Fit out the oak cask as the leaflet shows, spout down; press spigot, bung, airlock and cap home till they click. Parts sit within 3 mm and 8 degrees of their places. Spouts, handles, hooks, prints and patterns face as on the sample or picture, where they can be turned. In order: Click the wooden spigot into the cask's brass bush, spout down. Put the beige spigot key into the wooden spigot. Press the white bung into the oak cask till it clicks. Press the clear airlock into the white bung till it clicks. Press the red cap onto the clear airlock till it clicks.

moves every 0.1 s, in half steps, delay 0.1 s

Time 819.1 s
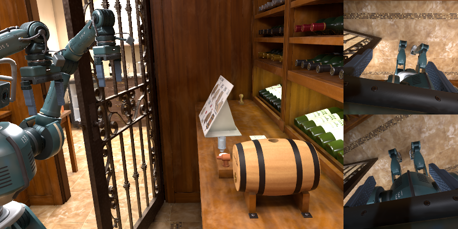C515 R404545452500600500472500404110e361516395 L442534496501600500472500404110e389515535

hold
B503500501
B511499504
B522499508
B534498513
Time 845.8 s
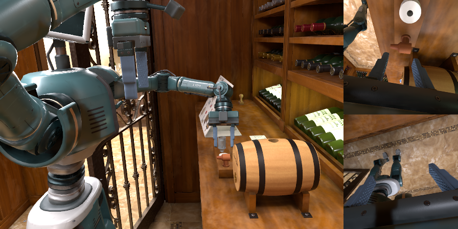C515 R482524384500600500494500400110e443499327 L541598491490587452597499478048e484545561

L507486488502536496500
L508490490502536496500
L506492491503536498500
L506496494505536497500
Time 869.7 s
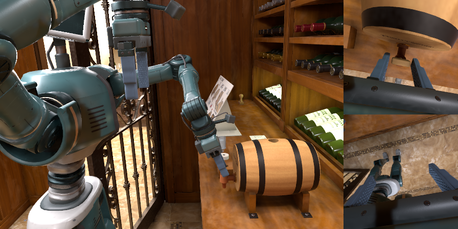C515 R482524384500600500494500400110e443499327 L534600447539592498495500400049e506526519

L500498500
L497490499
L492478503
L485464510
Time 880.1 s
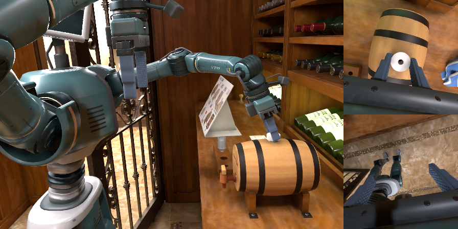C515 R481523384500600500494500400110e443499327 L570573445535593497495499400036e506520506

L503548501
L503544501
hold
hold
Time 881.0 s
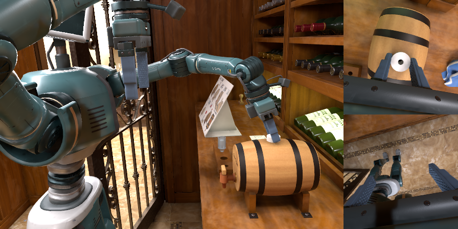C515 R482524384500600500494500400110e443499327 L570574445534594498495499400036e506521506

hold
L500500500
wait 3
L500500500500500500515
hold
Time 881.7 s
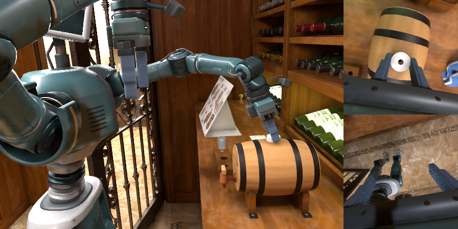C515 R482523384500600500494500400110e443499327 L570574445534594498495499400036e506521506

hold
hold
L500500500
L498490501
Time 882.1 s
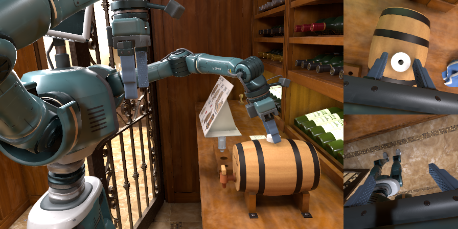C515 R482523384500600500494500400110e443499327 L570574445534594498495499400051e506521506

L495478503
L490470514
L483468528
L479472551
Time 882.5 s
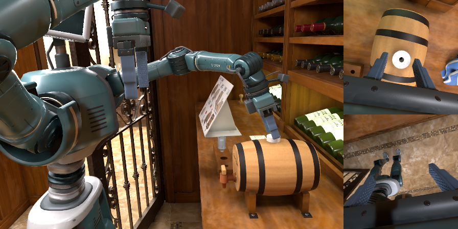C515 R482524384500600500494500400110e443499327 L569571446534594498495499400051e505519508

L472484569
L469496586
L467506597
L467514597
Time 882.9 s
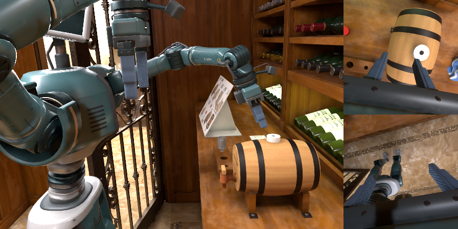C515 R482524384500600500494500400110e443499327 L564567460534594498495499400051e502516523

L467520594
L468530592
L468538589
L468544589e454518572
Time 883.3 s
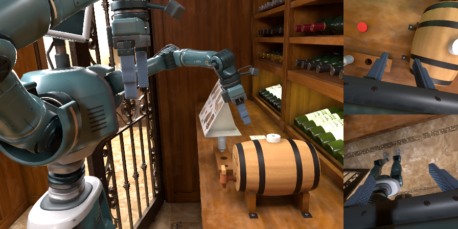C515 R482523384500600500494500400110e443499327 L557571480534594497495499400051e495518543

L467546587
L468546584
L467548587
L469548586
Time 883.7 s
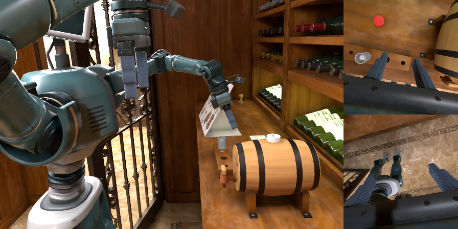C515 R482524384500600500494500400110e443499327 L550580498534594497495499400051e484523558

L469546586
L470542578502500499500
L473538571
L480528552
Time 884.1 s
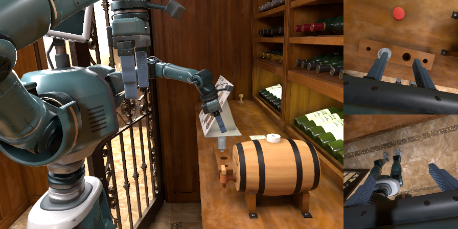C515 R482523384500600500494500400110e443499327 L544590516534594498495499400051e471530570

L488518532
L496508515
hold
hold
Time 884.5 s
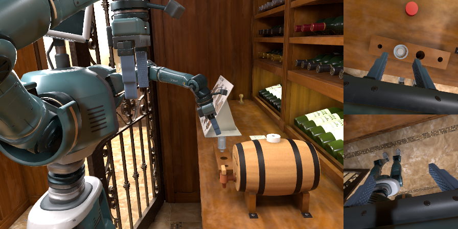C515 R482523384500600500494500400110e443499327 L541595524534594498494500400051e465533574

L503504501
L504510499
L507520500
L509528499
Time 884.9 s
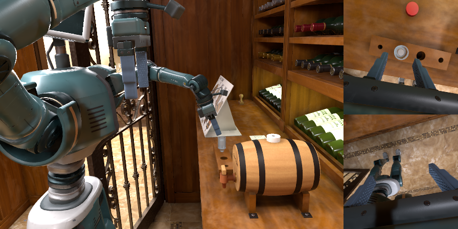C515 R482523384500600500494500400110e443499327 L541595524534594498495500400051e465533574

L512536499
L513540498e518500490
L512538499
L512530499
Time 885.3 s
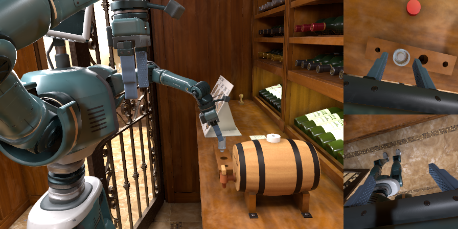C515 R482523384500600500494500400110e443499327 L543603524534594498495500400051e468534572

L507524500
L506514501
L503508501
hold
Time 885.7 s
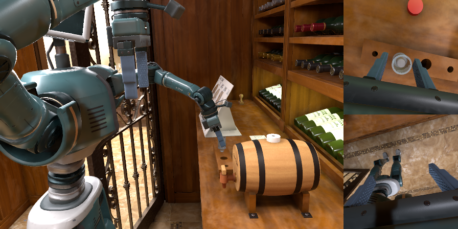C515 R482523384500600500494500400110e443499327 L545608524534594498495500400051e470535571

hold
L500498500500500500460
L500498500500500500460
L500498500500500500460
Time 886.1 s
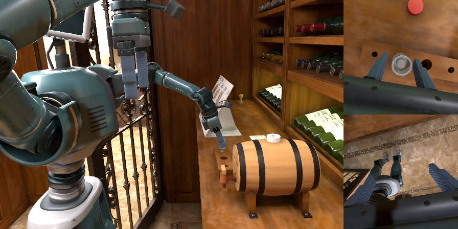C515 R482524384500600500494500400110e443499327 L545608524534594498495500400047e470535571

L500500500500500500462
hold
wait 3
L500492500
L499482498
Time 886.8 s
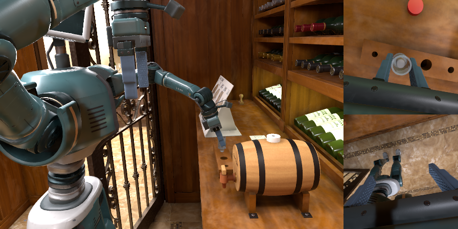C515 R482524384500600500494500400110e443499327 L545608524534594498495500400033e470535571

L501466494
L504454488
L510440472
L516432456
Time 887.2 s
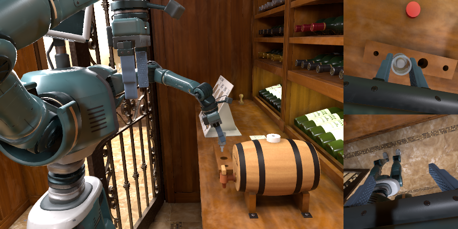C515 R482523384500600500494500400110e443499327 L546602523534594498495500400033e470534571

L521430442
L525430433
L526428424e551458451
L526430424
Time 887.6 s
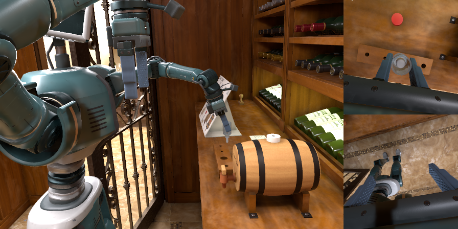C515 R482523384500600500494500400110e443499327 L550587512534594498495500400033e477528565

L526430424
L526430424
L528436423
L529440418
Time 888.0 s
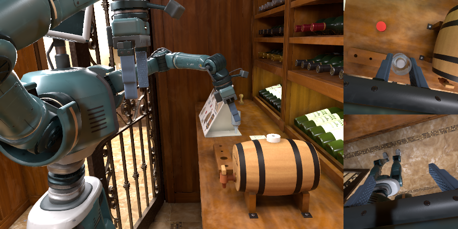C515 R482523384500600500494500400110e443499327 L555572496534594498495500400033e487520554

L528446413
L530450412
L530456412e533472413
L530460408
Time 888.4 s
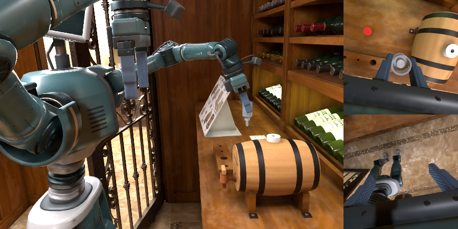C515 R482524384500600500494500400110e443499327 L561560478534594498495500400033e496514538

L530470405
L528484406
L526498413
L523506427
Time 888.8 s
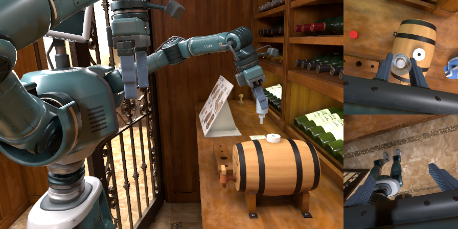C515 R482523384500600500494500400110e443499327 L567554458534594498495500400033e502511517

L518506447
L509506467
L504502485
hold
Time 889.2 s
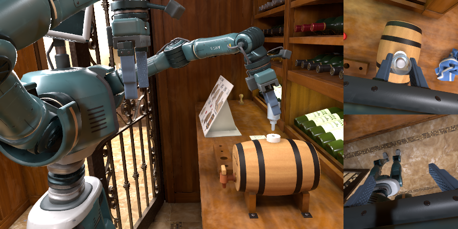C515 R482524384500600500494500400110e443499327 L571555446534594498495500400033e503513504

hold
hold
L500504500
L500508500
L500514500
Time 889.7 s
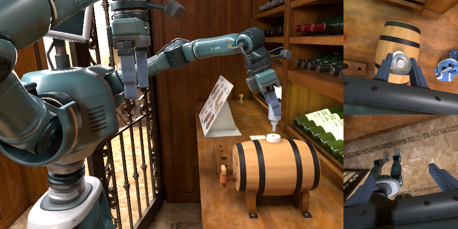C515 R482524384500600500494500400110e443499327 L571555445535594498495500400033e503513503

L500518500
L500522500
L498522501
L498524501
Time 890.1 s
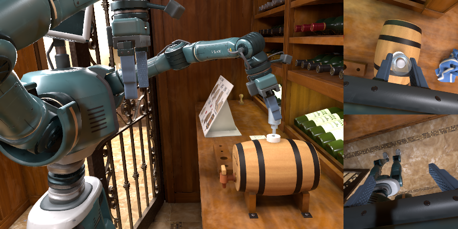C515 R482524384500600500494500400110e443499327 L571559445535594498495500400033e504514504

L500526500
L500522500
L500518500
hold
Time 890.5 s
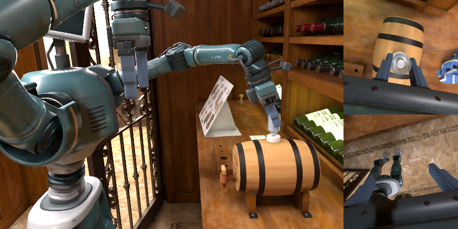C515 R482524384500600500494500400110e443499327 L571563445535594498495500400033e505516505

hold
hold
L502516499
L502524499
L503532501
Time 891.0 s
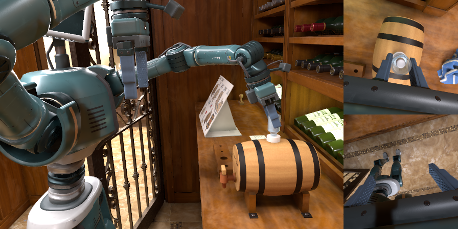C515 R481523384500600500494500400110e443499327 L571564445535594498495500400033e505517505

L503538501
hold
hold
L503518501
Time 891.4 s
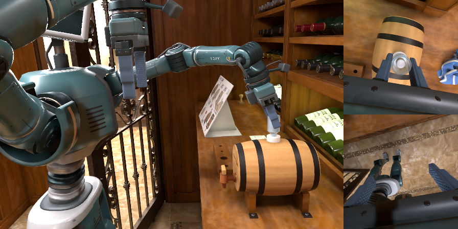C515 R481523384500600500494500400110e443499327 L570564445536593498495500400033e505517505

L503500501
L503496501
hold
L500496500500500500500
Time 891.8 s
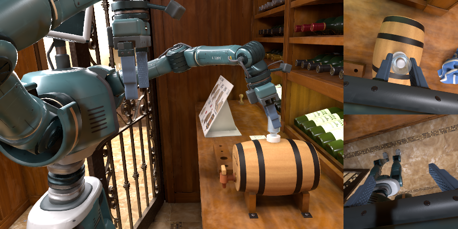C515 R482524384500600500494500400110e443499327 L571564445534594498495500400033e505517505

hold
L500500500
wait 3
L500500500500500500529
hold
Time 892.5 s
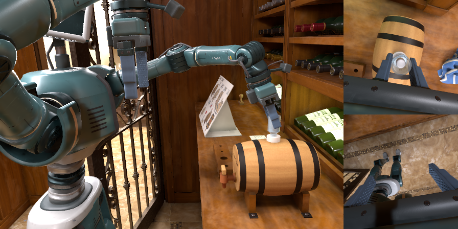C515 R482523384500600500494500400110e443499327 L571564445534594498495500400033e505517505

hold
hold
hold
hold
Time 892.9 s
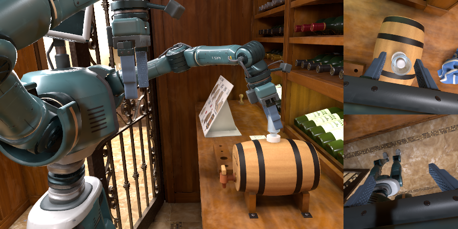C515 R482523384500600500494500400110e443499327 L571564445534594498495500400062e505517505

hold
L496492501
L488478501
L479462505
L471452510
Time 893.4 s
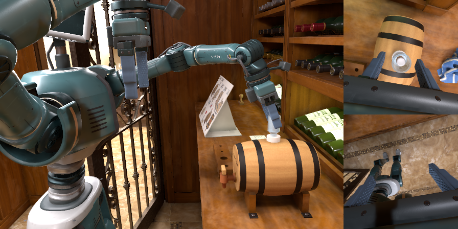C515 R482524384500600500494500400110e443499327 L570562445534594498495500400062e504516505

L466452528
L466460547
L472478569
L479496587
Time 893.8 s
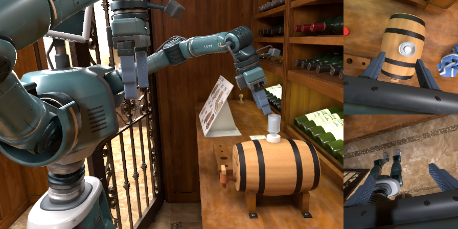C515 R482524384500600500494500400110e443499327 L564554449535594498495500400062e502510513

L487516591
L495530590
L508548579
L518562570
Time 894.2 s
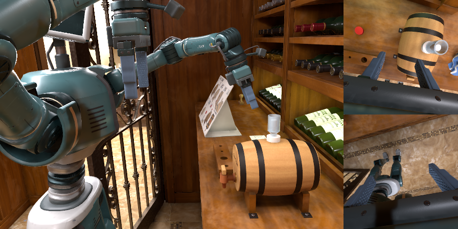C515 R482523384500600500494500400110e443499327 L560555469534594498495500400062e498512531

L525574565
L528578563e492532534
L529580560e495534528
L530578559
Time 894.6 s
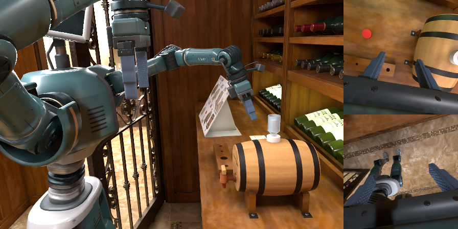C515 R482524384500600500494500400110e443499327 L565569483534594498495500400062e496519541

L530580559
L530580562
L527578561
L525578563
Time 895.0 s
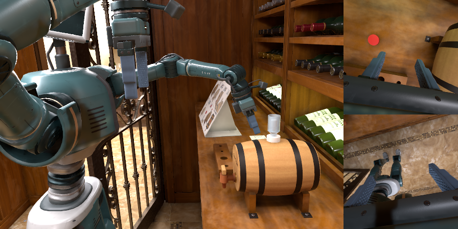C515 R482523384500600500494500400110e443499327 L570584494534594498495500400062e495528545

L521578563
L514576568
L509566564
L506558559
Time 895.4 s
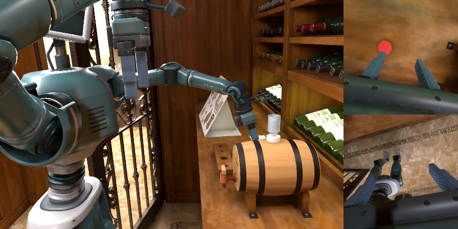C515 R482524384500600500494500400110e443499327 L576603509534594498495500400062e494536549

L502542542
L502526528
L502512513
hold
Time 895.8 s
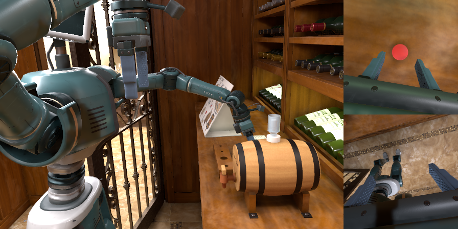C515 R482523384500600500494500400110e443499327 L576612519534594498495500400062e492541552

hold
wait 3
L499500498
hold
hold
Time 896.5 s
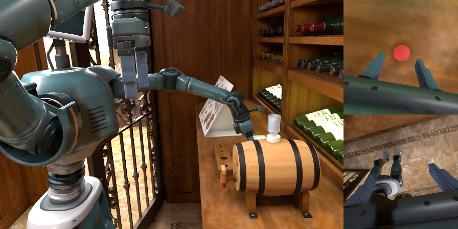C515 R482524384500600500494500400110e443499327 L576613520534594498495500400062e492541552

L502506499
L503514498
L508526497
L512532497
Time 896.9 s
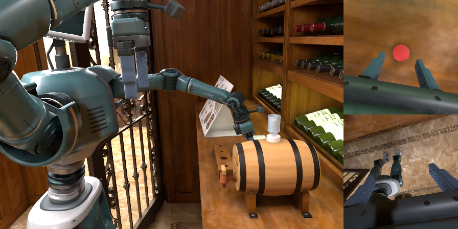C515 R482523384500600500494500400110e443499327 L577614519534594498495500400062e493542551

L514536496
L512536497
L509526499
L507516500
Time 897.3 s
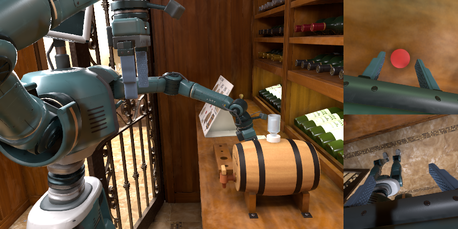C515 R482524384500600500494500400110e443499327 L579620519534594498495500400062e495546547

hold
hold
L500500500
L500500500500500500460
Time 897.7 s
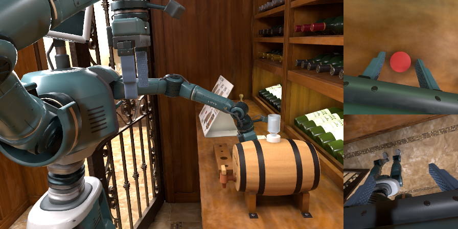C515 R482524384500600500494500400110e443499327 L580624519534594498495500400062e496547546

L500500500500500500460
L500500500500500500460
L500500500500500500460
L500500500500500500460
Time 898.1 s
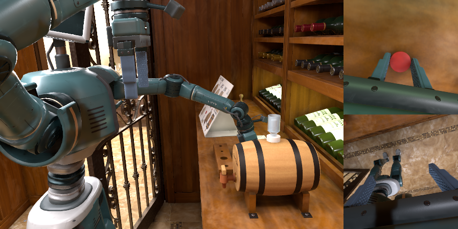C515 R482524384500600500494500400110e443499327 L580624519534594498495500400042e496547546

L500500500500500500490
L500500500500500500490
L500500500500500500490
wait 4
L500492500
L500482500
L499464496e499478506
L498448487499500498500e496464508
